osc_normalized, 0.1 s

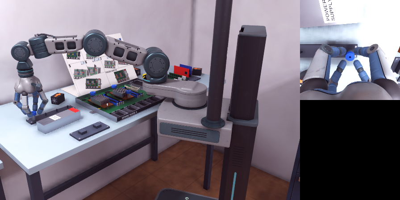R 699 243 50, 0 0 -100, 94 34 0, 37, tips 0 -28 158, 28 0 158, 0 28 157, -28 0 157. Base. Camera -149 1161 584, 30 -87 -39, -95 -32 0

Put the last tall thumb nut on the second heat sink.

[0.000, -0.003, -0.010, 0.000, 0.000, 0.000, 0.54, 0.000, 0.000, 0.000, 0.000, 0.000, 0.000, 0.000, 0.000, 0.000, 0.000, 0.000, 0.000, 0.000, 0.000, 0.000]
